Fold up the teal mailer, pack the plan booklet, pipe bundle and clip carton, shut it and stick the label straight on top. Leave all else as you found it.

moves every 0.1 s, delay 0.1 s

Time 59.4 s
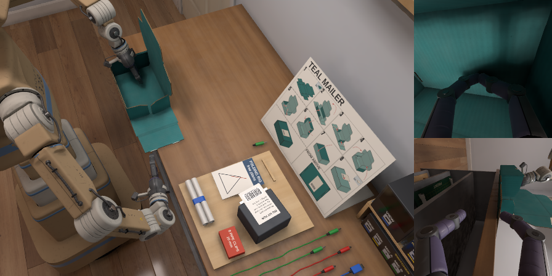C557 R448802417481517597497401517055t500464646i500536647e426736341 L430792507532594487468524592000t500499642i500491645e369705549

hold
hold
R498517502500501500500
R496532506
R490527520
R486509532
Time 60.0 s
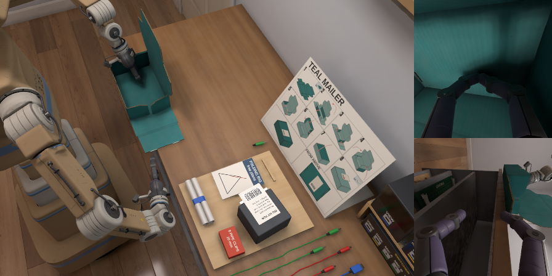C557 R448807417482517597497401517055t500464646i500536647e425742344 L430792507532594487468524592000t500499642i500491645e369705549

R488486527498500499500e509486497
R493468516497500499500
R496458507496500499500
R496454507494499499500
R496455510494499499500
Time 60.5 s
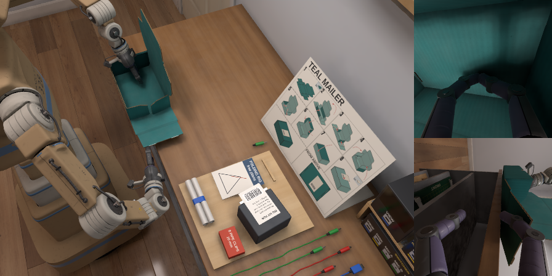C557 R443801429483520596496402520055t500464646i500535647e428734342 L430792507532594487468524592000t500499642i500491645e369705549

R495455516494499499500
R494458523494498499500i500502500
R492462528493498499500
R491468532493498499500i500503500
R489473535493499498500
